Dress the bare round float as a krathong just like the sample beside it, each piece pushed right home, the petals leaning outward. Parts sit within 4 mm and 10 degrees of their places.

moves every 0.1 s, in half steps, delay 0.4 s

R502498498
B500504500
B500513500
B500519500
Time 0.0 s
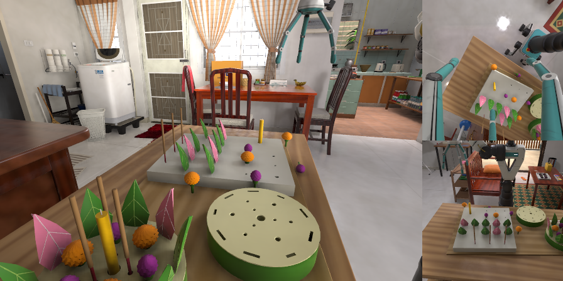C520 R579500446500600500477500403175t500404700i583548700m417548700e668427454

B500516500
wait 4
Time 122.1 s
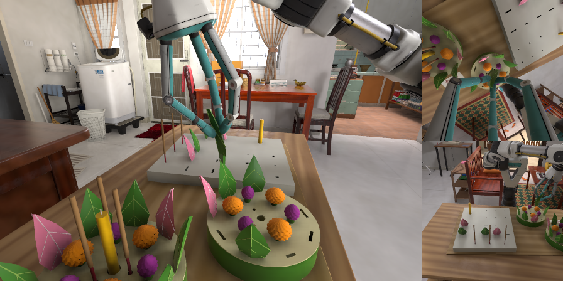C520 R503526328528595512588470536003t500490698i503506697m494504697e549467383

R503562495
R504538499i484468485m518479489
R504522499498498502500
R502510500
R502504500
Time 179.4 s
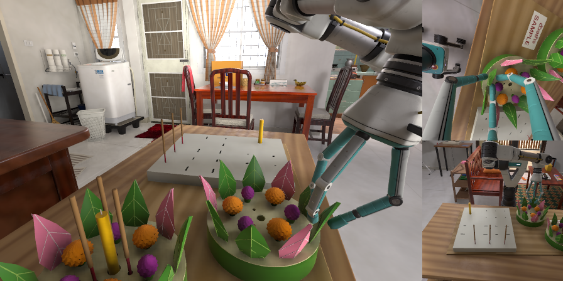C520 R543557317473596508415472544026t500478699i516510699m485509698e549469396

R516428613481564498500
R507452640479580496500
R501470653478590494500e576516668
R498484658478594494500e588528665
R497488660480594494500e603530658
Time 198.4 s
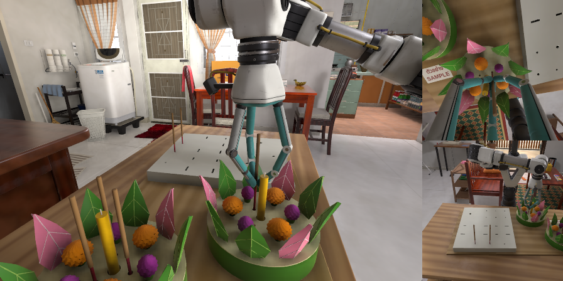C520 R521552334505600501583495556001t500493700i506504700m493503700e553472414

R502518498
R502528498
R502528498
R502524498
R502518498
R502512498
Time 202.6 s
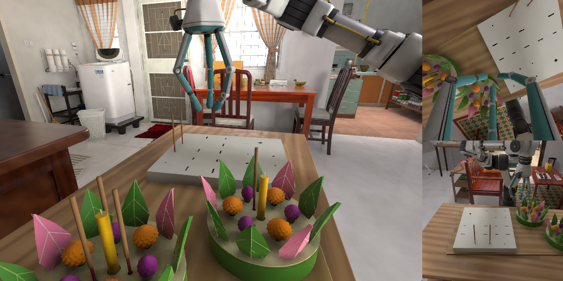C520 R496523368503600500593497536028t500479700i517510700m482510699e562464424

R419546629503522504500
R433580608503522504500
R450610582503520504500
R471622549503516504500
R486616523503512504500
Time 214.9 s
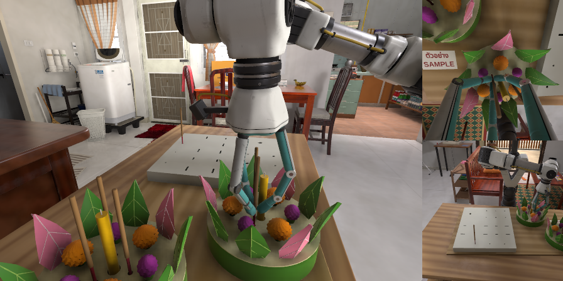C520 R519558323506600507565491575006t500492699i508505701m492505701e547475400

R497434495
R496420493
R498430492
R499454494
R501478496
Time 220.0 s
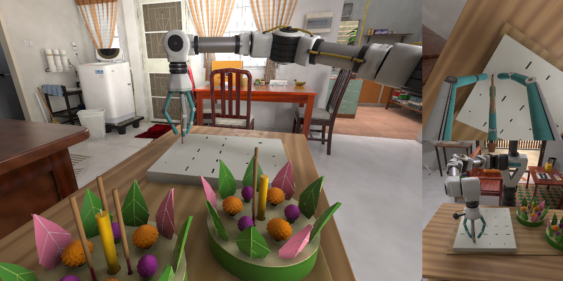C520 R473560431500600501598500482028t500480700i518510700m482510700e563488441

Rt500505501i494496500m506496500
Ri494497501m506497501
Rt500506501i494497501m506497501
Rt500508500i493496500m507496500
Rt500509499i493496499m507496499
Ri495497499m505497499
hold
Rt500504499i497498499m503498499
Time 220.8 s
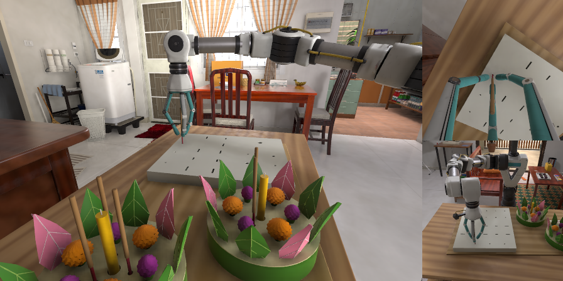C520 R473560431500600501598500482016t500485701i512507701m488507701e563488441

Rt500505498i495497498m505496498
Rt500506498i494496498m506495498
Rt500506497i493495497m507494497
Rt500507497i492494496m508494496
Ri491493496m509493496
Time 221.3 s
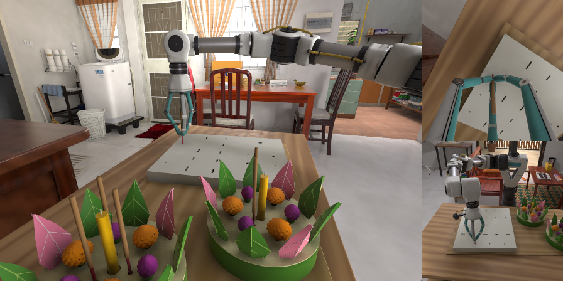C520 R473560431500600501598500482004t500492700i507504700m493504700e563488441

hold
R502488498
R502474498
R502458498
R504448497
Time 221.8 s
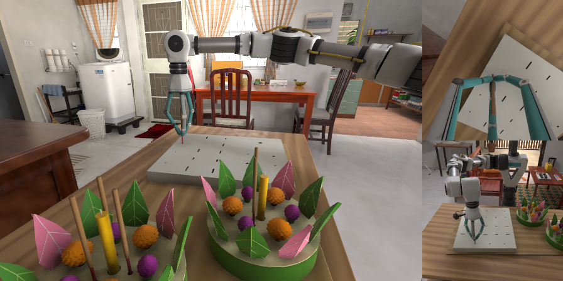C520 R473560431500600501598500482002t500493699i507504700m494503700e563488441

R506436491500502500500
R514422477500504500500e501464487
R528414449500510500500e511454494
R545414415500516500500e520448500
R562426385500524500500
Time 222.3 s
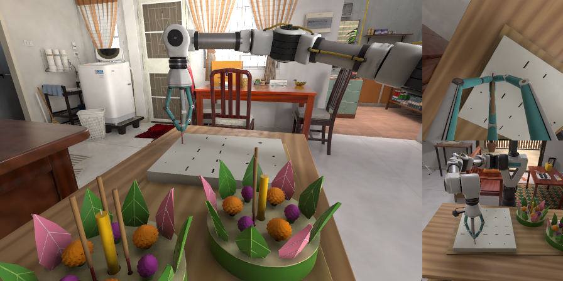C520 R473555431500600501598500482002t500493699i507503700m493503700e563486440

R573438368500530498500
R577446359500534498500
R578450357500536498500
R578450355500538498500
R578450355500538498500e504454473
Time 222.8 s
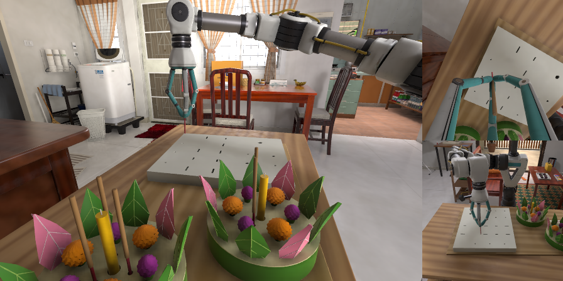C520 R479540420499600501597501474001t500493699i507503700m494503700e567476440

R578452355498538498500
R578452357500538498500
R578452357500538500500
R578452357500538500500
R578452355498538498500
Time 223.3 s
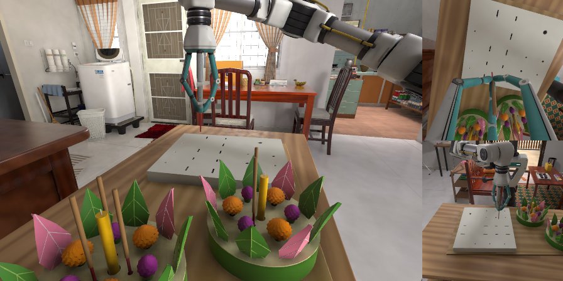C520 R494530392499600501587501451001t500493699i507503700m494503700e570467438

R578452355498538498500e496448433
R578458355498538498500
R578466355500536500500
R575494362500536500500
R567536373500538498500
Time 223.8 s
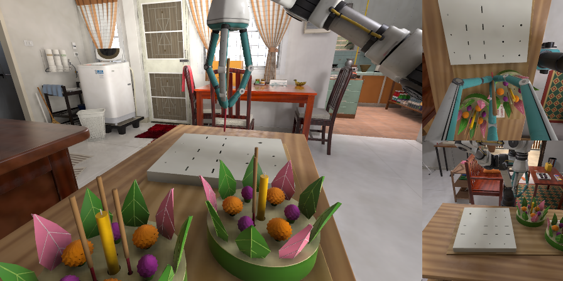C520 R510520363499600501571501429001t500493699i507503700m494503700e570456428

R553584403498536498500
R534624440498534498500
R517638472498528500500
R508630490500520500500e471534496
R505604495498512500500
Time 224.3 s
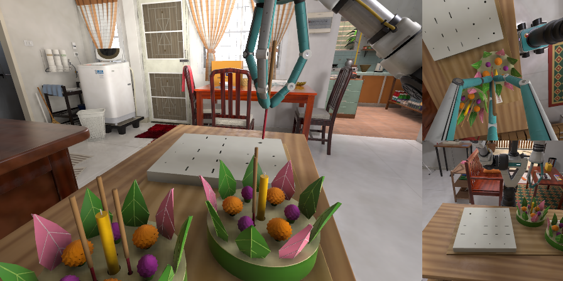C520 R525516334499600501550501414001t500493699i507503700m494503700e569446411

R504574497
R504550497
R502530498
R502518498
hold
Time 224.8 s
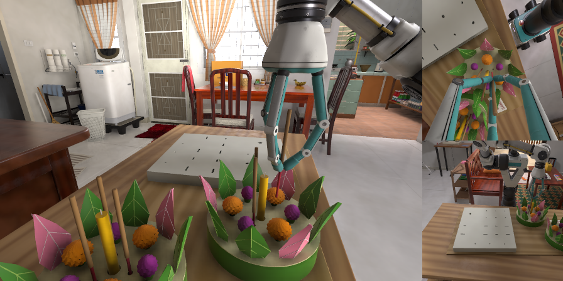C520 R529541327500600501533501406001t500493699i507503700m494503700e563451407

hold
hold
hold
R500504498498500498500
R500510500495500497500
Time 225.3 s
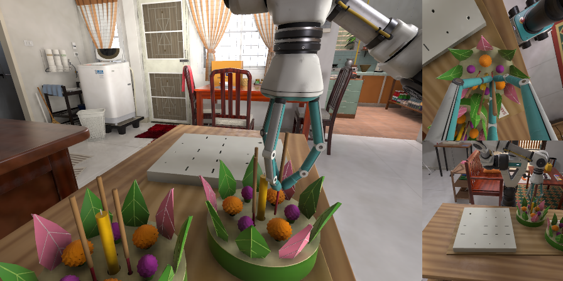C520 R529549327500600500533500405001t500493699i507503700m494503700e561454407

R500512500
R500512500
R502510498
R502508498
R502506498
hold
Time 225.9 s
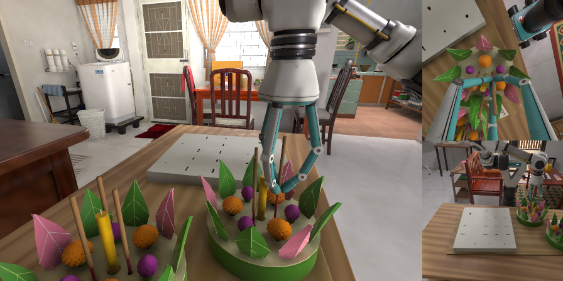C520 R529551327502600498533498405001t500493699i507503700m494503700e560455409

hold
hold
R502508498
R502518498
R502526498
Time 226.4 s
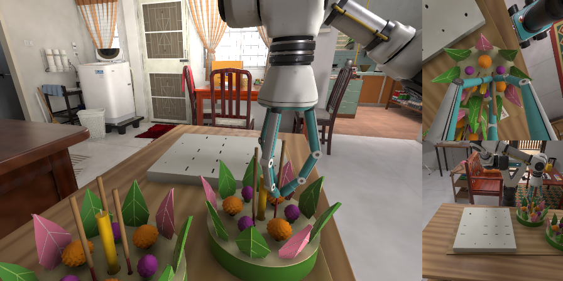C520 R529552327502600498533497405001t500493699i507503700m494503700e560456409

R502528498
R502524498
R502518498
R502512498
hold
hold
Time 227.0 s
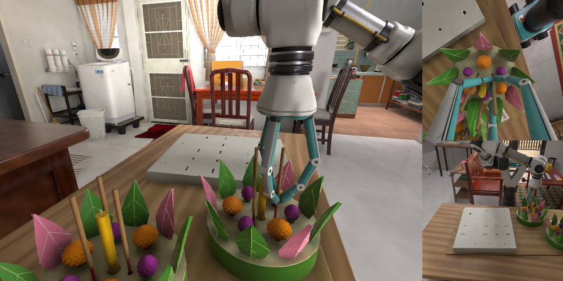C520 R529556327502600498533497405001t500493699i507503700m494503700e558458408

R502502498t500501500i499500500m501500500
R502500498t500500501
R502498498t500499500i501500500m499500500
Ri501500500m499500500
R502496498t500498499m499501499
R502494498t500498500i502501500m498501500
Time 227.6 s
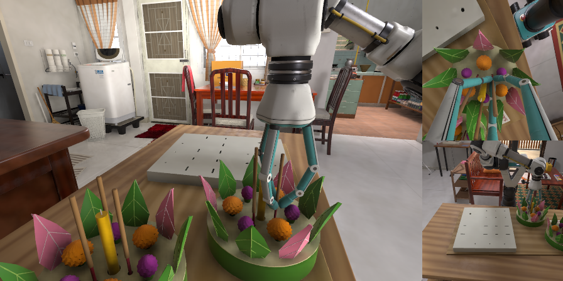C520 R529558327501600498533497405003t500493699i507504700m493504700e558459408

Rt500494500i505503500m495503500
R502490498t500489500i509506499m491506500
R502472500t500491500
R500448500
R499412504i502501500
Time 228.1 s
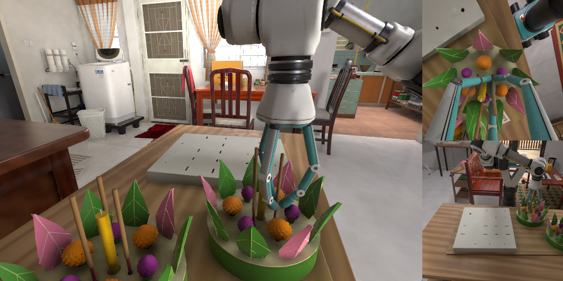C520 R529558327502600498533497405007t500490699i509505700m491505700e558459408

R496382511
R490368539502500502500
R484370569
R473394606
R468422631502500500500
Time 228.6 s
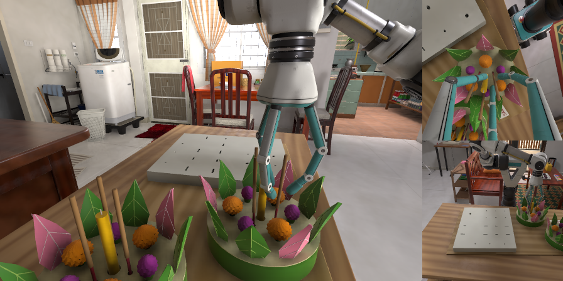C520 R529549328501600498533497405027t500480699i517510699m483510700e560456409

R464450649502500502500e549508588
R463470653504500501500e549514586
R466480640
R472486618
R479490586
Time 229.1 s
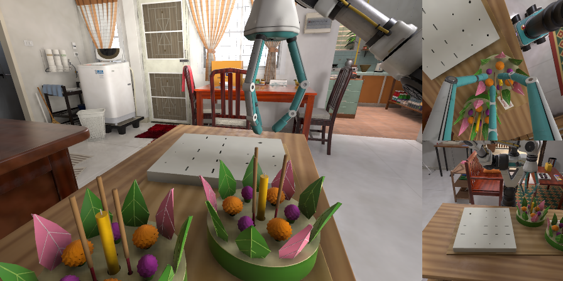C520 R524527346501600498532498405027t500480699i518510699m483510700e570450420

R486492560
R491494535
R496496519
hold
R501498504
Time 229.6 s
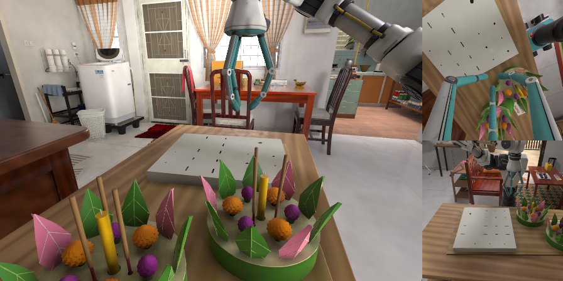C520 R517523371500600499533499405027t500480699i518510699m483510700e578453435

hold
hold
hold
hold
hold
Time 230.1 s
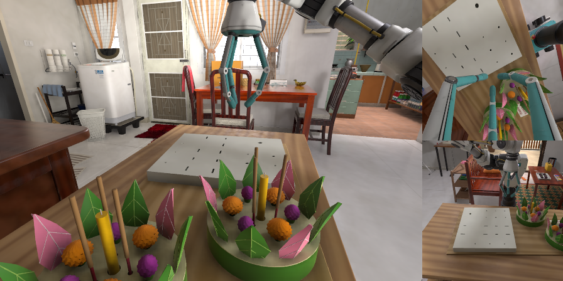C520 R516523375500600500532500405027t500480699i518510699m483510700e579454438

hold
hold
hold
hold
hold
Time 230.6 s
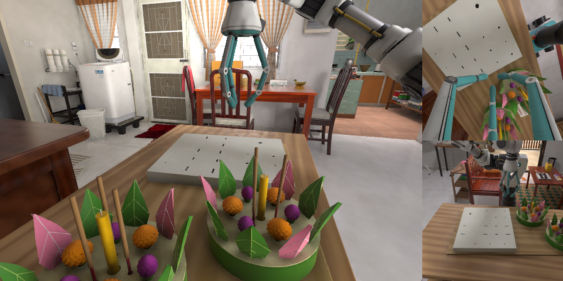C520 R516523375500600500532500405027t500480699i518510699m483510700e579454438

hold
hold
hold
hold
hold
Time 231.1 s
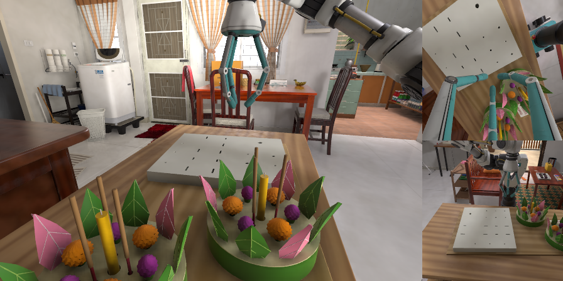C520 R516523375500600500532500405027t500480699i518510699m483510700e579454438

done
